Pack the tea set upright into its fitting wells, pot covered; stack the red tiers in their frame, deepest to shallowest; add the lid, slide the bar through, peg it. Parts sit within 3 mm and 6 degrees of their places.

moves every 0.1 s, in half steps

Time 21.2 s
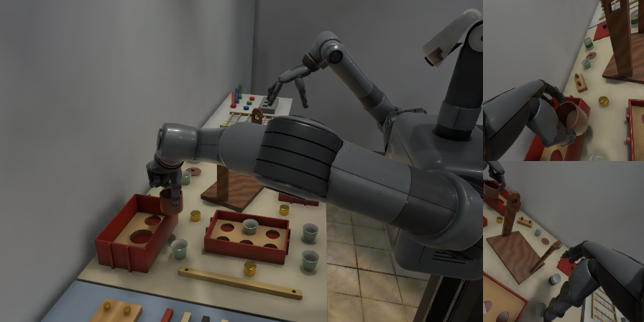C527 R544596537500600499402500518096t517487622i529606624m506607625r482607621e634607528 L457628439501600500555500416033t516487623i527420625m506455563r487458557e519552347

L406510476
L414528477e480556528
L434554482e483556530
L459570490e486552525
L482562496e491538515
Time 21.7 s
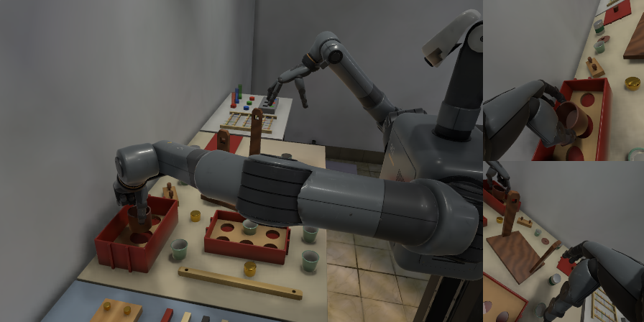C527 R544596537500600499402500518096t517487622i529606624m506607625r482607621e634607528 L439640434501600500554499416033t516487623i527420625m506455563r487458557e514568353

L496542498e497520506
L500520500
hold
hold
hold
hold
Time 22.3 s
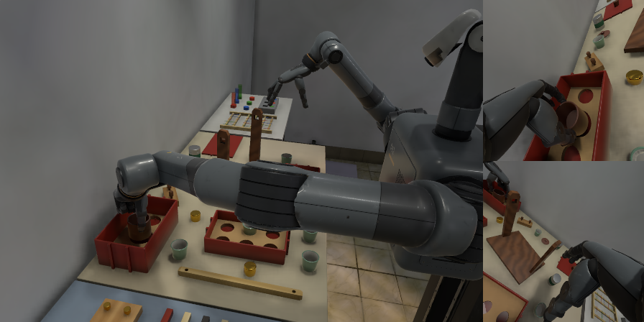C527 R544596537500600499402500518096t517487622i529606624m506607625r482607621e634607528 L439644434500600500554500416033t516487623i527420625m506455563r487458557e513571354

L502504500502500500500
L502512500t504484498r500499499
L500516498
L500516500
L500518500
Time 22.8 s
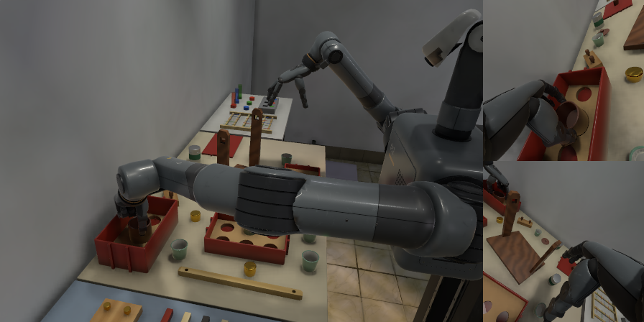C527 R544596537500600499402500518096t517487622i529606624m506607625r482607621e634607528 L439648434500600500554500416033t518487624i527420625m506455563r486457556e513573354

L502516500
L502508500
L500502500
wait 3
L500500500t500492499i499508499
L500498500t499500500i500501500
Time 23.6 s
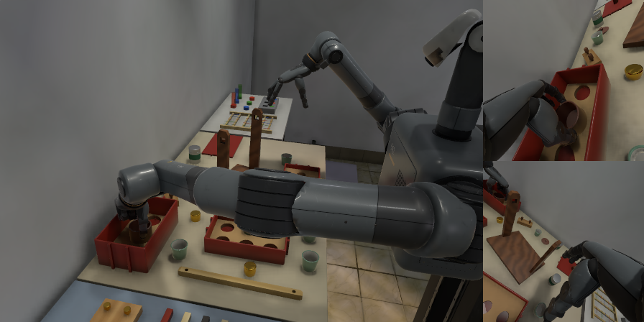C527 R544596537500600499402500518096t517487622i529606624m506607625r482607621e634607528 L439650434500600500554500416033t518487624i527419625m506455563r486457556e513574355

Lt500501500i500499500
Lt501501500i500498500
Lt501502500i500498500
Lt500502500i500497500
Lt500505500i501496500m500501504r500501504
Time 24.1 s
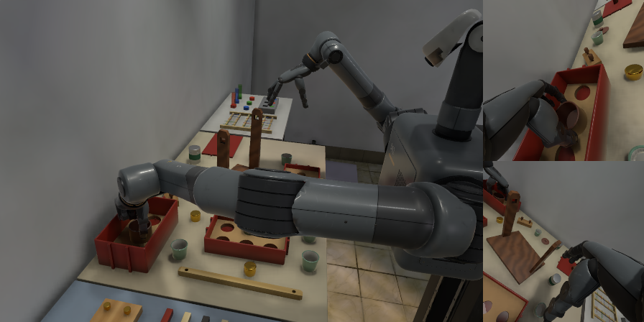C527 R544596537500600499402500518096t517487622i529606624m506607625r482607621e634607528 L439650434500600500554500416038t518490624i527416625m506455563r486457556e513574355

Li500498500m500502507r500503506
L500490500t499503500i500499500m500501508r500502507
L502476498t499499500i500501500m500500508r500501507
L512456495500498500500r500500505
L525442488500492500500t500494500i500506500m500500502r500500502e510442473
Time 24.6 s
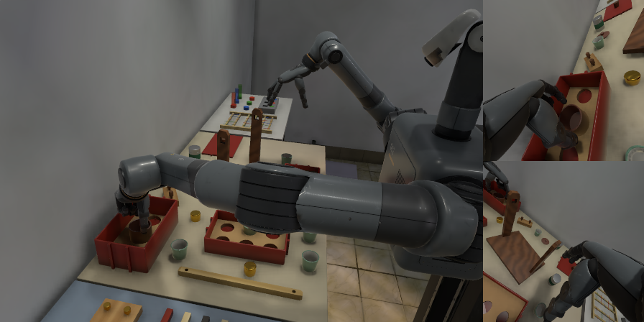C527 R544596537500600499402500518096t517487622i529606624m506607625r482607621e634607528 L441643434500600500555501417040t517492624i527415625m506456574r487460566e514570352

L548448478500486500500t500498500i500503500m500500501r500500501e523416460
L573470467500478500500t500498500i500503500
L587486460500474500500t500502500
L589498458500472498500t501500500i500502500
L573524466502478496500t500494500i499508500m500500498r500500499
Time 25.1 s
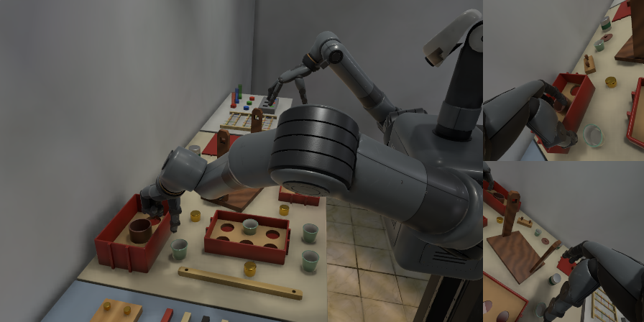C527 R544596537500600499402500518096t517487622i529606624m506607625r482607621e634607528 L459636425499600500571501429036t517491624i527419625m506456575r487460567e523547341

L552552477502486498500t500501500i500499500m500500499
L529558487t499500500i500498500m500500501r500500501
L510546495500498498500r500500501
L502526500m500500501
hold
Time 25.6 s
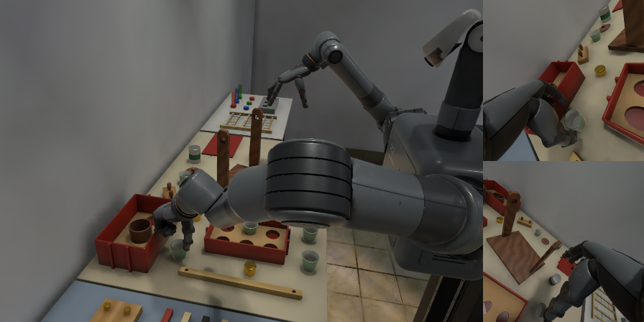C527 R544596537500600499402500518096t517487622i529606624m506607625r482607621e634607528 L466648421500600500575500434035t516489624i527419625m506456575r487460567e521554335

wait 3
L500500500
hold
hold
L500512500
L500522500t501497500i500503500
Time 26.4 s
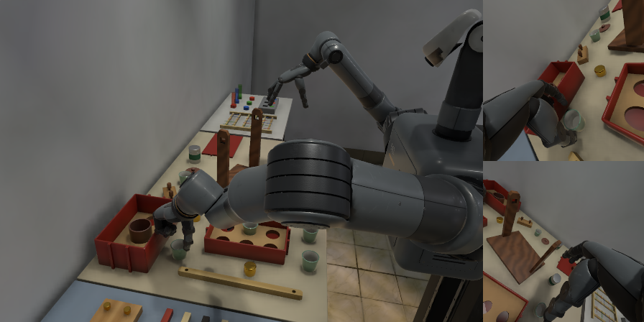C527 R544596537500600499402500518096t517487622i529606624m506607625r482607621e634607528 L467649421500600500575500434035t516489624i527419625m506456575r487460567e521555335

L500526500t500492500i499508500
L500524500t500488500i499511500
L502514500t500499500i500502500
Lt501495499i500505499m500500498r500500498
Lt501492499i499509498m500500497r500500497
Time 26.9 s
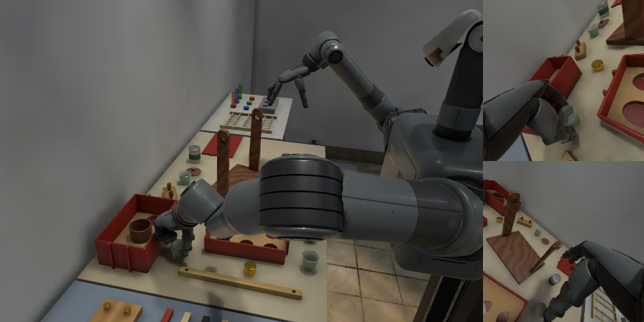C527 R544596537500600499402500518096t517487622i529606624m506607625r482607621e634607528 L467654421500600500575500434025t517482624i526426625m506456575r487460567e519559335

L500500500t501489498i499511498m500500497
Li499510498m500500497r500500497
Lt501489498i499510498m500500497r500500497
Lm500500497r500500497
Lm500500497r500500497
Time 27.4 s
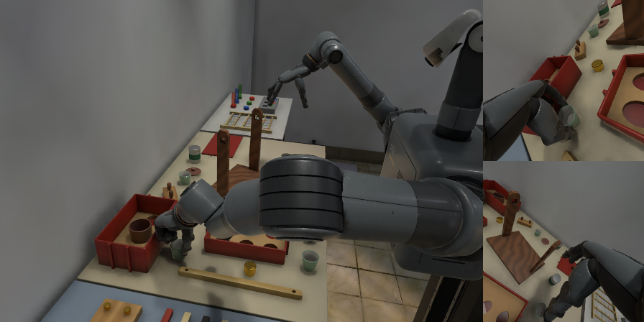C527 R544596537500600499402500518096t517487622i529606624m506607625r482607621e634607528 L467654421500600500575500434021t516480623i526428625m506456570r487460561e519559335

L500496500
L500482500m500500497r500499497
L504464502e510466505
L517444513t503490499m500500497r500499498
L532432527
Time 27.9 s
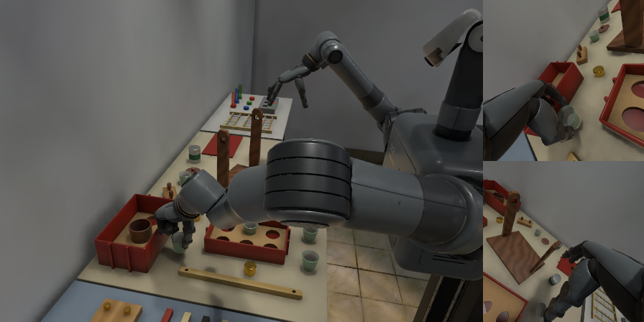C527 R544596537500600499402500518096t517487622i529606624m506607625r482607621e634607528 L468646422500600501575500434021t516480623i526428625m506456566r487459558e522553335

L554446545
L569470560m500499499r500499499e502478526
L578488567e495488537
L578500567e492498541
L574512562e488508543
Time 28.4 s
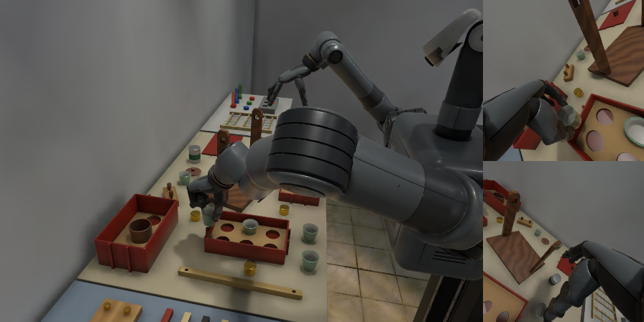C527 R544596537500600499402500518096t517487622i529606624m506607625r482607621e634607528 L485638436500600500575500434022t516480623i526428625m506455564r486458557e522548342

L565524553500502500500e486516541
L539532533e485524529
L515534513e487526513
L504522502e492516505
hold
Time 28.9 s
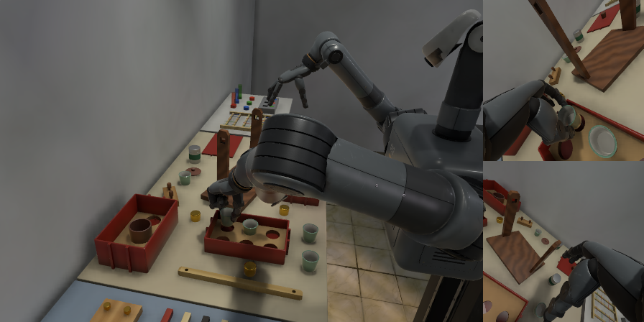C527 R544596537500600499402500518096t517487622i529606624m506607625r482607621e634607528 L496646446500600500575500434022t517480623i526428625m506455564r486458556e519553349

hold
hold
hold
L500508498
L500516498502500500500
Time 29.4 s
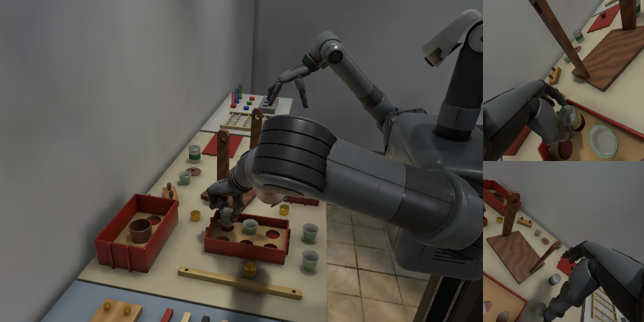C527 R544596537500600499402500518096t517487622i529606624m506607625r482607621e634607528 L496646446500600500575500434022t517480623i526428625m506455564r486458556e518553349

L500520498
L500522500
L500522500
L500520500
L500512500
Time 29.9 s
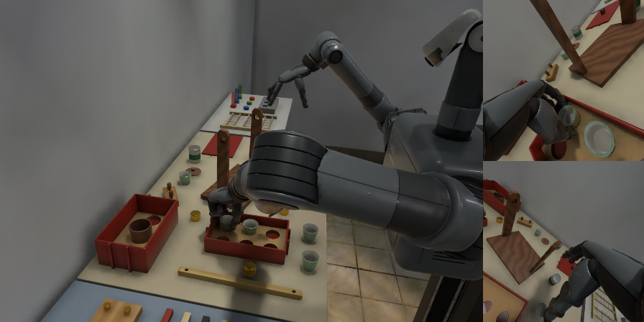C527 R544596537500600499402500518096t517487622i529606624m506607625r482607621e634607528 L496652446500600501575500433022t517480623i526428625m506455564r486458556e517558349

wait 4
L500500500t501495499i500505499
L500498500t500499500i500501500
Lt500501500i500499500
Lt500502500i500498500
Lt500502500i500498500
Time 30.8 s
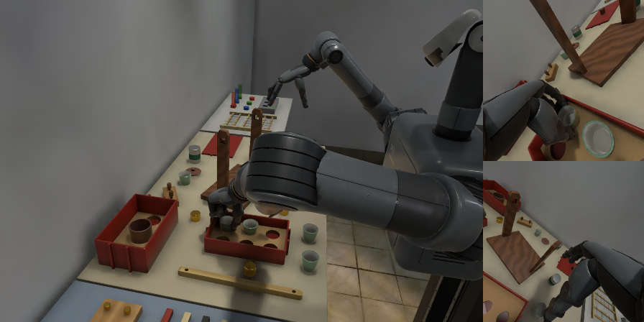C527 R544596537500600499402500518096t517487622i529606624m506607625r482607621e634607528 L496652446500600501575500433025t516482624i526427625m506455564r486458556e517559349

Lt500503500i500497500
L500496500i500497500
L500484498i500496500
L500466498e512468499
L502440500i500499500m500501503r500501503
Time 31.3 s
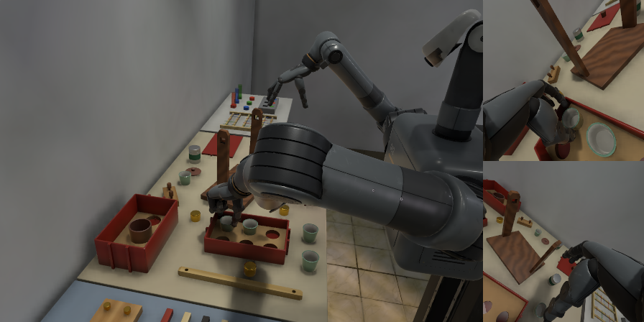C527 R544596537500600499402500518096t517487622i529606624m506607625r482607621e634607528 L496647446500600501575501434029t516485624i526423625m506455564r486458557e518555349

L504418500t500502500i500498500m500501507r500502506
L506406499500504498500t501505500i501496500m500502507r500502507
L506406499500510498500t501504500m500500506r500501506e539434487
L506414501500520500500m500500505r500500504
L508426501498530500500r500500503
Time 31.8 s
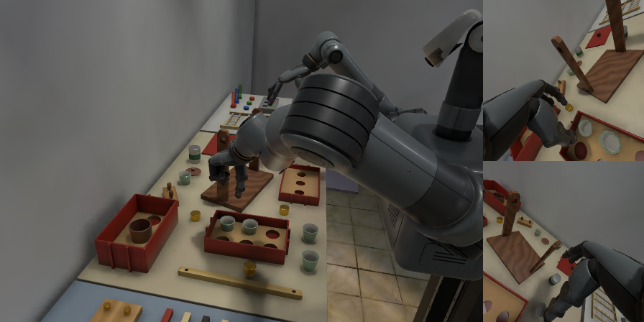C527 R544596537500600499402500518096t517487622i529606624m506607625r482607621e634607528 L498623446501600501567501426034t517489624i527419625m506457574r487460565e527539344

L508432499498536500500
L506430499500536500500
L508430499500536500500
L510432499498536500500
L510434499498536500500
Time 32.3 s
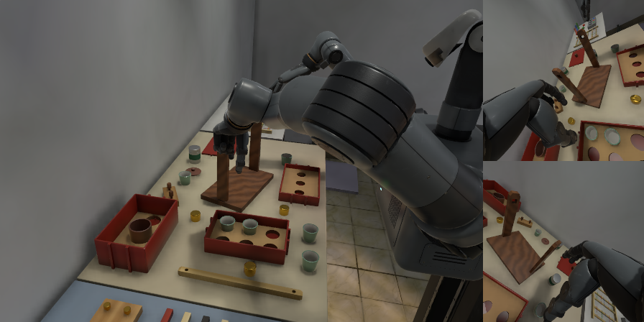C527 R544596537500600499402500518096t517487622i529606624m506607625r482607621e634607528 L500604446500600501538501407034t517489624i527419625m506457575r487460567e532534338

L512436499500536498500
L516440499500538498500e493514489
L524450498498538500500
L536460497498536500500
L546472498500536500500
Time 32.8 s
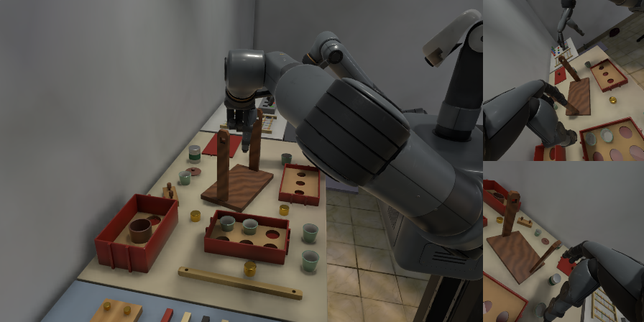C527 R544596537500600499402500518096t517487622i529606624m506607625r482607621e634607528 L507589445500600501503501400034t517489624i527419625m506457575r487460567e530538335

L552484497500536500500
L560494497500536498500
L562506497500536498500e494508501
L562516497500536500500
L556524499500536500500
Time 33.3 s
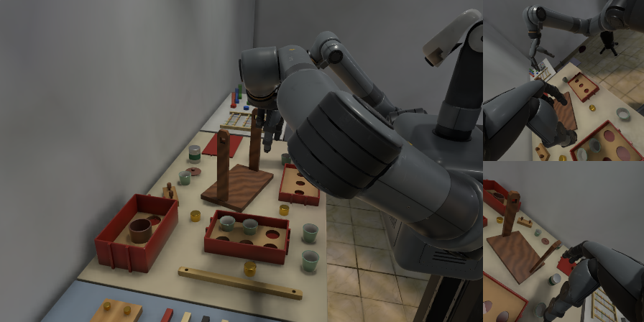C527 R544596537500600499402500518096t517487622i529606624m506607625r482607621e634607528 L522590445500600501472501404034t517489624i527419625m506457575r487460567e528541334

L552534497498536498500
L546542498500536498500
L542550498500536500500
L540554499500536500500e482524520
L540556499500536500500
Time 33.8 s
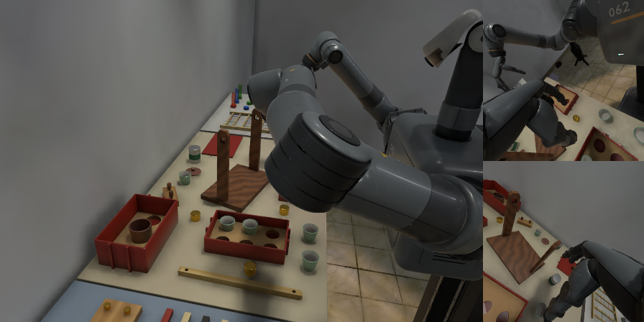C527 R544596537500600499402500518096t517487622i529606624m506607625r482607621e634607528 L535602444501600500441501420034t517489624i527419625m506457575r487460567e523548337

L540556499500536500500
L538556499500536500500
L538556499500536500500
L538556499500536500500e483530532
L536558499500536500500e485528535
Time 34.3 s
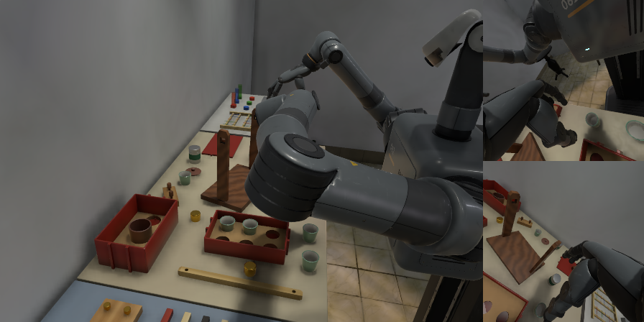C527 R544596537500600499402500518096t517487622i529606624m506607625r482607621e634607528 L547619444501600501415501448034t517489624i527419625m506457575r487460567e517558345

L532560497500534500500e485534535
L528566498500530500500e487536533
L524572498500524500500e489538533
L518580500500514500500e492534527
L514584501e494532521
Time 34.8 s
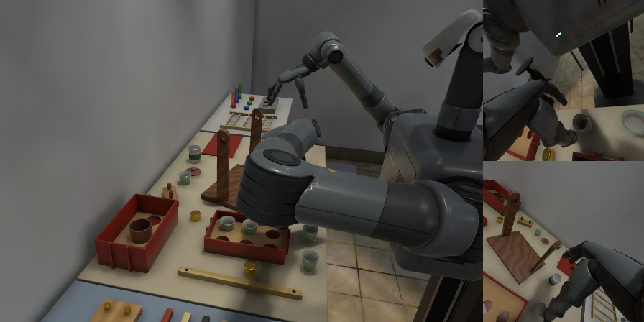C527 R544596537500600499402500518096t517487622i529606624m506607625r482607621e634607528 L553639443501600500405501468034t517489624i527419625m506457575r487460567e514567354

L508568499
L502544498
L500522498
hold
hold
hold
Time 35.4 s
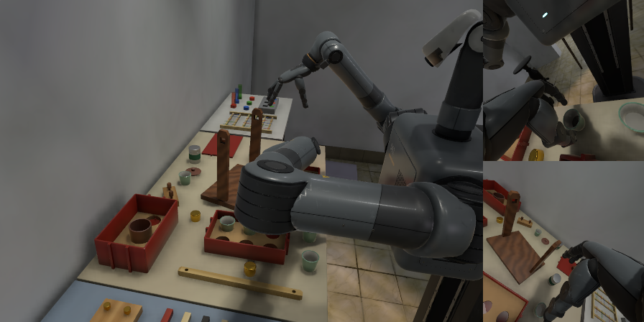C527 R544596537500600499402500518096t517487622i529606624m506607625r482607621e634607528 L554648443501600500405501467034t517489624i527419625m506457575r487460567e513572356

hold
L500510500
L500522500498500500500t500497500i500503500
L500526500t500491500i499508500
L500522500t500496500i500506500
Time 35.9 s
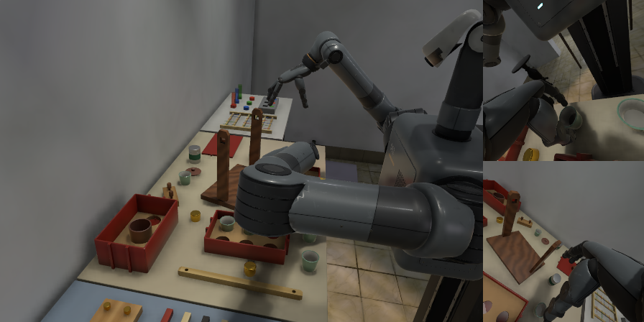C527 R544596537500600499402500518096t517487622i529606624m506607625r482607621e634607528 L554652443501600499405500467027t517484624i526424625m506457575r487460567e513574357

L502514500t500496500i500504500m500500499r500500499
Lt499500500m500499500r500500501
Lt500497500i500505500r500500501
Lt500496500m500500501r500500501
Lt500495500i499504500
